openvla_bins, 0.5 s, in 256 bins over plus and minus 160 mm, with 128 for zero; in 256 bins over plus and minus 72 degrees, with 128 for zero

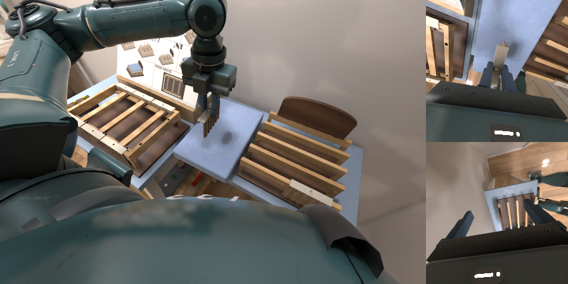R 490 -113 233, 0 62 78, -52 67 -53, 110. L -9 -83 439, -1 63 78, 90 34 -27, 20. Base. Head 31 52. Camera 462, 0 -62 -78

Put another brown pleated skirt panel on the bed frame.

128 128 128 128 128 128 255 65 101 149 128 87 77 0 128 128 128 128 128
